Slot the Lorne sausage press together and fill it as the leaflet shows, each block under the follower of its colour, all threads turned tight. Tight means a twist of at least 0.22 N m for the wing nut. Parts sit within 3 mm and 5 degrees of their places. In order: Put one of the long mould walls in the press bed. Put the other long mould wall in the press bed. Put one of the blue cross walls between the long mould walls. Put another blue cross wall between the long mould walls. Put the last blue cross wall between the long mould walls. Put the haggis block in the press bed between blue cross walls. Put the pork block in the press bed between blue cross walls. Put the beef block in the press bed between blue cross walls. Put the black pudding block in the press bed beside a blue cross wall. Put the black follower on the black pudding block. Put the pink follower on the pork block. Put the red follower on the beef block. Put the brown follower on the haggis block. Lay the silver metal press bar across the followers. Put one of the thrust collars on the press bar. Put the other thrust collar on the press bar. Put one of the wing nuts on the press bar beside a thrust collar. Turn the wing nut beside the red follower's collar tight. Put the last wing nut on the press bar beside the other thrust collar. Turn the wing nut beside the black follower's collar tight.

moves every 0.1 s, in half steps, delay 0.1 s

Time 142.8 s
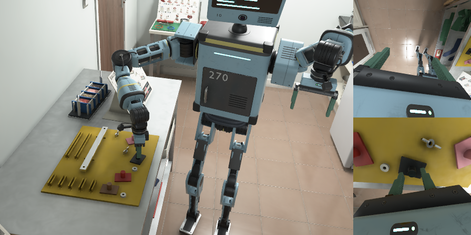C533 R475775590500600500485500599042e450688655 L627662518500600499406500535110e671616581

hold
hold
R500500500500500500460
R500500500500500500460
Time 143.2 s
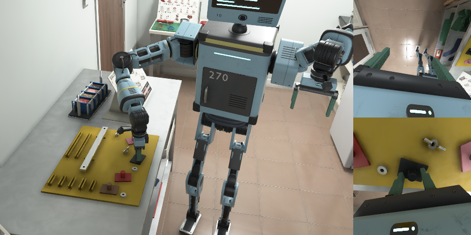C533 R475779590501600500484500599042e450689655 L627661518500600499406500535110e671616581

R500500500500500500464
R500500500
R500496500
R496476504500502500500
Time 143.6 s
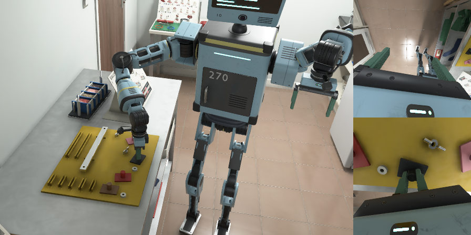C533 R475779590501600500484500599020e450689655 L627661518500600499406500535110e671616581

R486454511500506500500
R465448530500512500500
R446452551500516500500
R434452561500520500500
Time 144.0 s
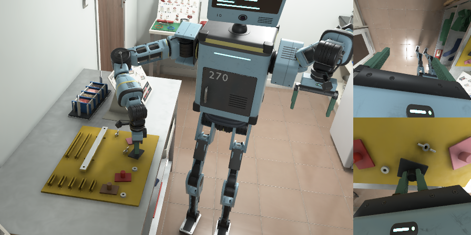C533 R471771593500600499489501599020e447685660 L627661518500600499406500535110e671616581

R431454564503522499500
R431454562503522499500
R431454562500522500500
R431454564500522500500
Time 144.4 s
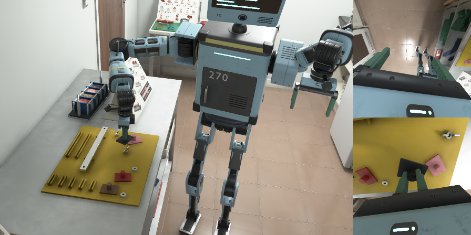C533 R456760607501600500505500600020e444679679 L627661518500600499406500535110e671616581

R430454566500522500500
R429454563502522501500
R431454564502522501500
R431454564500522500500
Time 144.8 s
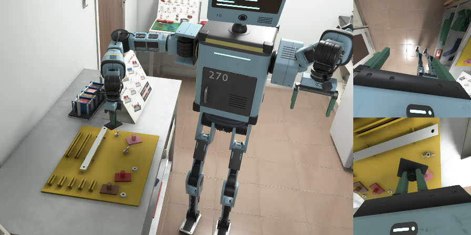C533 R441750621501600499522500598020e444675696 L627661518500600499406500535110e671616581

R429454563500522500500
R431454564502522501500
R431454564502522501500
R431456567500522500500e514498540
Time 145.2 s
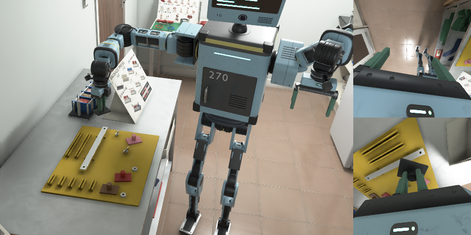C533 R425740635500600499538500592020e447672708 L627661518500600499406500535110e671616581

R434460570500524500500e513504538
R441470578502526501500
R445474584499526502500
R453492595502526501500
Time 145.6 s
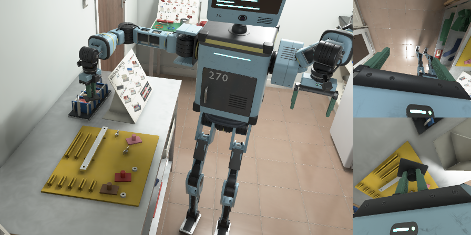C533 R411730651500600499555501584020e451672717 L627661518500600498406500535110e671616582

R459494596502526501500
R466502597502524501500
R473510600500524500500e526504542
R482518600500526500500e530506544
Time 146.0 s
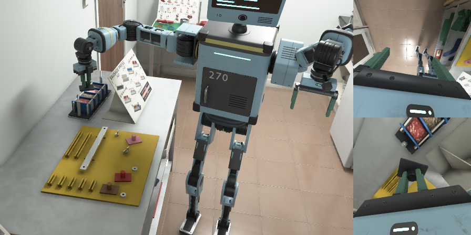C533 R401730672500600500570500572020e456671727 L627661518500600499406500535110e671616581

R491526600502524501500e531504542
R498534599502522501500e534502544
R505540598500520500500e535504542
R509542596500520500500e534504539
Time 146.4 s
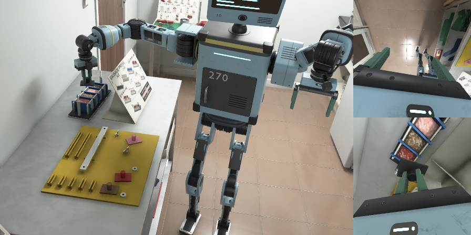C533 R398736694500600500582500557020e463672736 L627662518500600499406500535110e671616581

R509544596500520500500e532506534
R507542595500520500500e531508528
R507542595502520501500e528512525
R507542595502522501500e525514521
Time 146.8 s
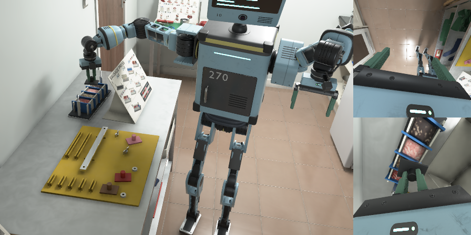C533 R400745716500600500590500544020e470674744 L627661518500600499406500535110e671616581

R508540591500520500500e521514517
R506532574500516500500e515512510
R504522551502510501500e513510506
R503510526502506501500
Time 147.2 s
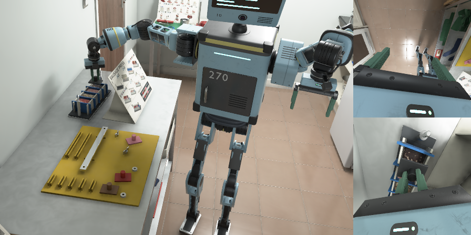C533 R401754735500600500595500530020e474677747 L627662518500600499406500535110e671616581

hold
hold
R500500500
hold
R500504500507500504500
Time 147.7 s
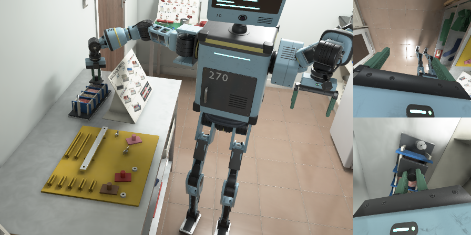C533 R402755738500600500596500528020e475678748 L627661518500600499406500535110e671616581

R500508500516500508500
R500508500517498511500
R500508500515498510500
R499514502511500505500
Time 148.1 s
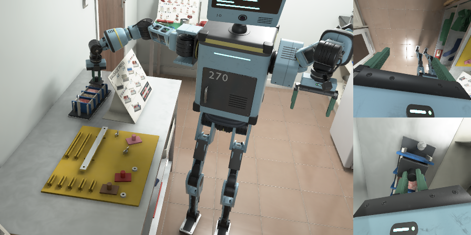C533 R402757738495599509596502528020e476676748 L627661518500600499406500535110e671616581

R500520500
R503514495
R504506491498500499500
R504506496491500496500
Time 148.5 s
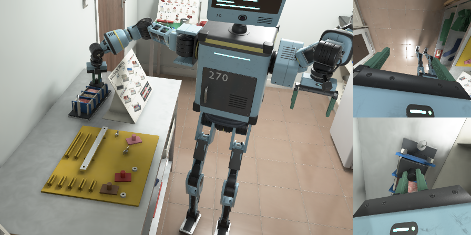C533 R402760738493599514596503528020e475675748 L627661518500600499406500535110e671616581

R502510501481500493500
R497512505479500492500
R496512507482500491500
R496510503489500495500
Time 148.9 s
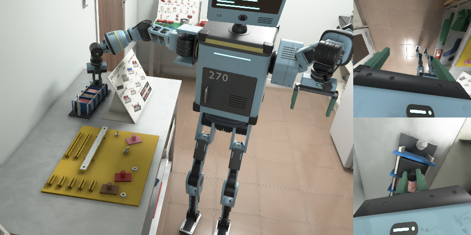C533 R402762738497600503596502528020e475679748 L627661518500600499406500535110e671616581

R500506500
R502502501
hold
hold
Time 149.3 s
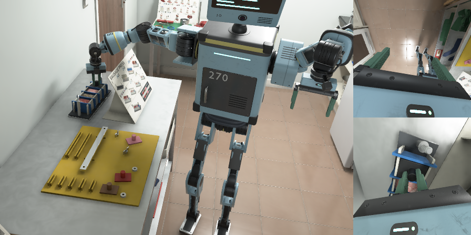C533 R402764738499600498596501528020e474681747 L627661518500600499406500535110e671616581

hold
R500502500500500500510
R500502500500500500509
R498500499
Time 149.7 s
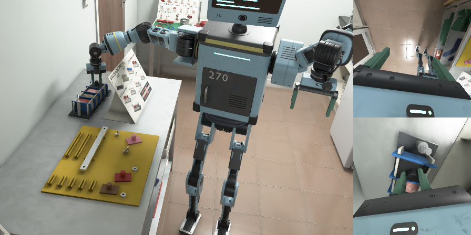C533 R402764738500600499596501528030e474681747 L627661518500600499406500535110e671616581

hold
R500496500
R500474500
R499450497e509482509
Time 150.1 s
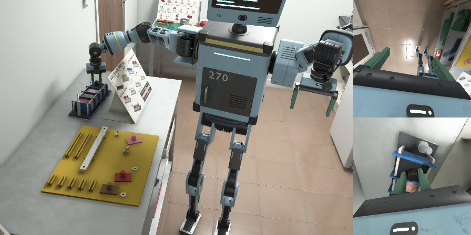C533 R402763738499600498596501528029e474681747 L627661518500600499406500535110e671616581

R498442481500496500500e507480508
R495446460500492500513e499478502
R492458429500486500500e487480491
R491468406501480498500e475486479
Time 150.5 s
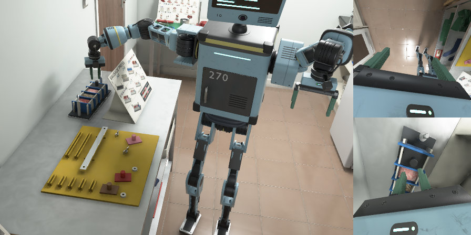C533 R401750732499600498595501532038e475676748 L627661518500600499406500535110e671616582

R487470395501478498500e469490473
R487470395500478500500e466492470
R489472396500478500500e466492465
R491472397500478500500e460496458
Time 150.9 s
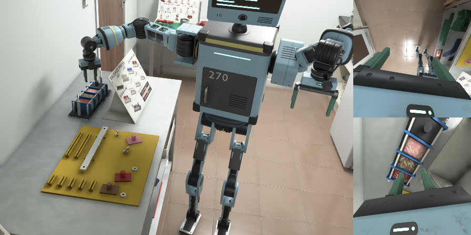C533 R399744709500600499588501547042e469673743 L627661518500600499406500535110e671616582

R490470395498478499500e461498456
R489470396498478499500e458498450
R488472398500478500500e459498447
R489472396500478500500e459498439
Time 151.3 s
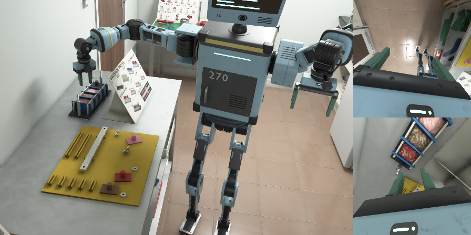C533 R397737686500600499579501562042e460672733 L627661518500600499406500535110e671616581

R494474394500476500500e460498436
R505480395500476500500e466498438
R529496405500476500500e478502458
R552514417500474500500
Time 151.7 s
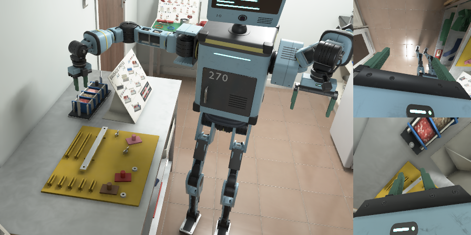C533 R397732663500600499566500575042e452672719 L627662518500600499406501535110e671616581

R571532437500474500500
R584544452500478500500
R588546461500480500500
R590548462498480499500
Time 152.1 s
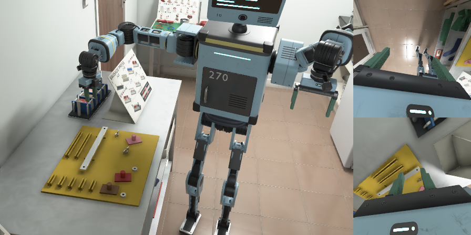C533 R413740650500600500551500586042e450672716 L627662518500600499406500535110e671616581

R590548462498478499500
R590548462500478500500
R588546461500480500500
R589546459498480499500
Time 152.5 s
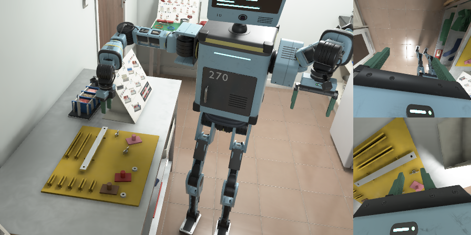C533 R434750642500600500537500593042e449672714 L627661518500600499406500535110e671616581

R588548461498480499500
R588548461500478500500
R588546461501478498500
R586544462501480498500
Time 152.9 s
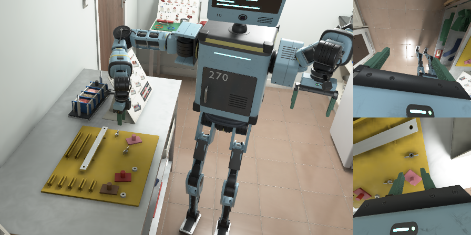C533 R453761633500600500521500598042e446674705 L627661518500600499406500535110e671616581

R571536470500484500500
R550526480498490499500e494508457
R525512490498494499500
hold
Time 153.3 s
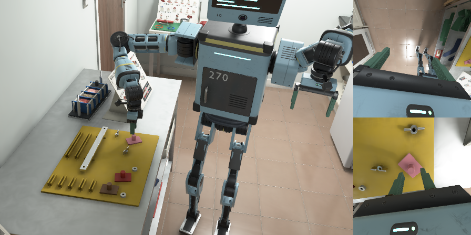C533 R467768627500600500511500599042e444678693 L627662518500600499406500535110e671616581

R500500500
hold
hold
hold
R501522498
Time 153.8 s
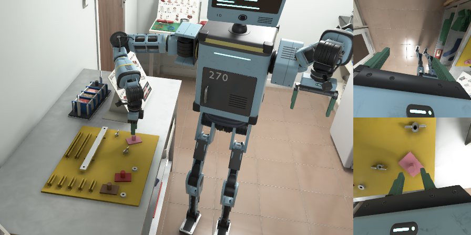C533 R467768627500600500510500599042e444678692 L627661518500600499406500535110e671616581

R504546497499500502500
R503550499
R500542500
R500524500
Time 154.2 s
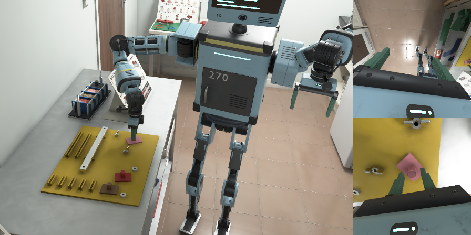C533 R468777627500600500510500599042e444680688 L627662518500600499406500535110e671616581

hold
hold
R500500500500500500460
R500500500500500500460
R500500500500500500464
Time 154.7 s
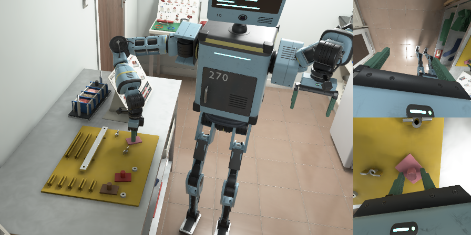C533 R468779627500600499510501599035e444682687 L627661518500600499406500535110e671616581

hold
R497496501
R494476504
R486454506500502500500
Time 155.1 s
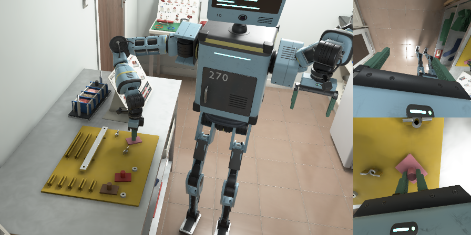C533 R468778627500600499510501599020e444681687 L627661518500600499406500535110e671616581

R460444518500508500500
R433446532500512500500
R420448541501512498500
R415448541501512498500
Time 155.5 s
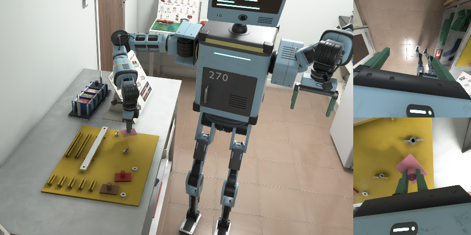C533 R459767631500600499515501599020e445677698 L627661518500600499406500535110e671616581

R415450541502512501500
R415450541502514501500
R417448542500514500500
R417448542500512500500
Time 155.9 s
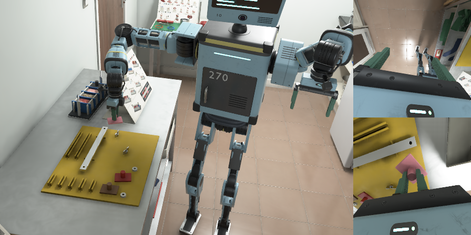C533 R440756640500600500525500597020e448673711 L627662518500600499406500535110e671616581

R415450541502512501500e511504528
R415450541502514501500e511504523
R417450542500514500500
R420456550502514501500
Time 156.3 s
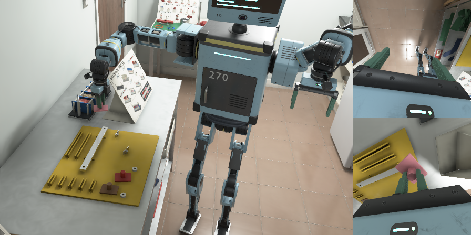C533 R421744649500600499534501594020e451672718 L627661518500600499406500535110e671616581

R423462560502514501500
R431474573502516501500
R440488584500516500500
R452500592500516500500e518504531
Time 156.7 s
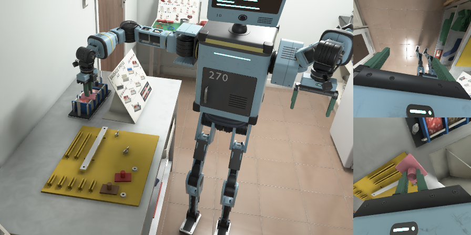C533 R404736662500600500545500589020e453671721 L627661518500600499406500535110e671616581

R466512599501516503500e522506537
R481524602501514503500e524504541
R494532602500514500500e530500544
R502538599500512500500e531502542
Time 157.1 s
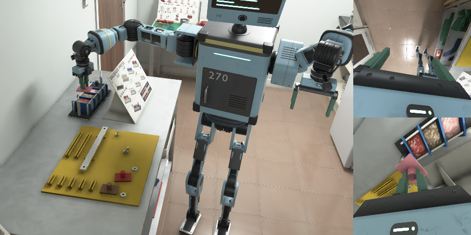C533 R396739683500600500555500584020e457672729 L627661518500600499406500535110e671616581

R505542598502512501500e532504540
R506540597500512500500e530504535
R508540597500512500500e527506531
R508540593502512501500e523508525
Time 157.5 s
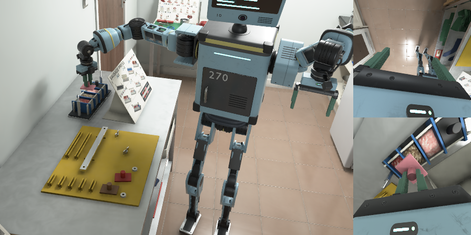C533 R397748705500600500563500578020e464673738 L627661518500600499406500535110e671616582

R506530574500508500500e518506518
R505522554501506498500e511508510
R502512528
hold
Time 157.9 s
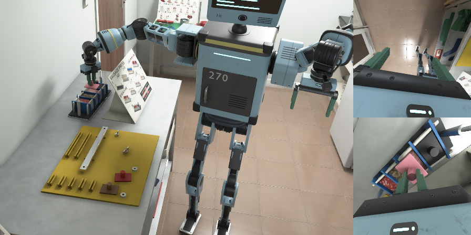C533 R398755722500600500568500573020e468675742 L627662518500600499406500535110e671616581

hold
hold
hold
hold
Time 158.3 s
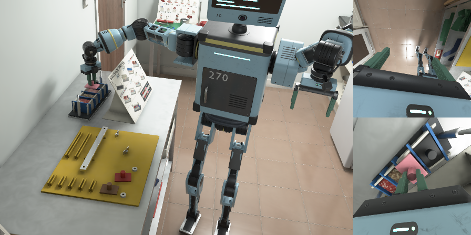C533 R398755723500600500568499573020e468675742 L627662518500600499406500535110e671616581

R500502500508500506500
R501506498517498511500
R503508499519498512500
R501508498517498511500
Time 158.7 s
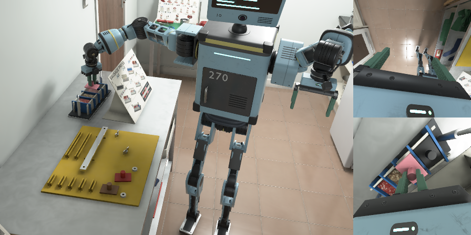C533 R398756723495600509568497573020e468673742 L627661518500600499406500535110e671616581

R500514500511500505500
R500518500
R502514496
R506506492498500499500
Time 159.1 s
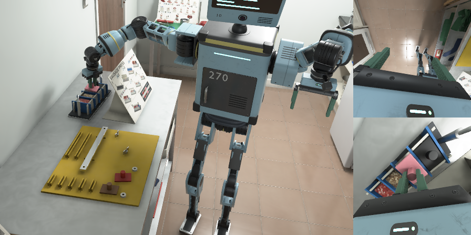C533 R399760723492599515568494573020e467672741 L627661518500600499406500535110e671616581

R504506496490500497500
R499510502481500493500
R497512505480500490500
R497510505482500491500
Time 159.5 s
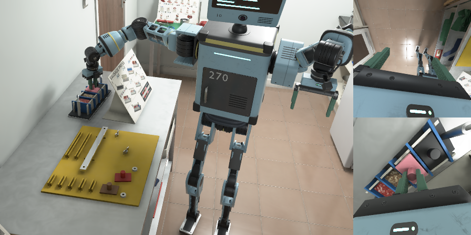C533 R399761722496600506568499573020e468674742 L627661518500600499406500535110e671616581

R498508504489500495500
R499508502
R500504500
hold
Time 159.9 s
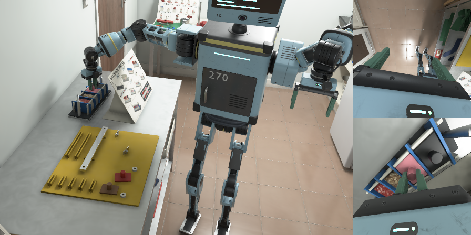C533 R399763723499600499568501573020e467676741 L627661518500600499406500535110e671616581

hold
hold
R500500500500500500510
R500500500500500500509
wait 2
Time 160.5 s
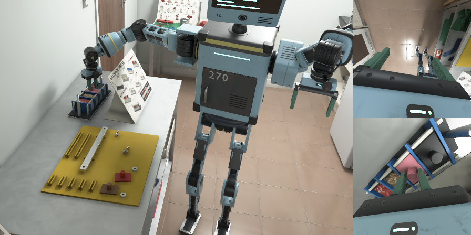C533 R399763723499600499568501573029e467676741 L627661518500600499406500535110e671616581

R500486500
R500460500e512492512
R502444492500498500500e513486513
R504442473500496500500e509480509
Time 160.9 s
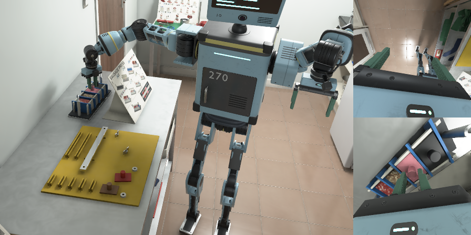C533 R399759723499600499568501574029e468675742 L627661518500600499406500535110e671616581

R506446447500494500513e500480500
R508452421500490500500e492484494
R511456405501486498500e484488483
R512456399500486500500e479490479
